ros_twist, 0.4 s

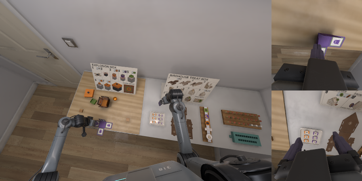R 359 -293 202, 0 0 -100, 0 -100 0, 94. L 329 329 82, -5 -15 -99, -34 -93 16, 0. Base. Camera 215 -11 990, 35 -7 -93, -20 -98 0

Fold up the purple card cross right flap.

right_twist: {linear: {x: 0.000, y: 0.000, z: 0.000}, angular: {x: 0.00, y: 0.00, z: 0.00}}
right_gripper: {position: 0.094}
left_twist: {linear: {x: 0.000, y: 0.000, z: 0.000}, angular: {x: 0.00, y: 0.00, z: 0.00}}
left_gripper: {position: 0.022}
cmd_vel: {linear: {x: 0.000, y: 0.000}, angular: {z: 0.000}}
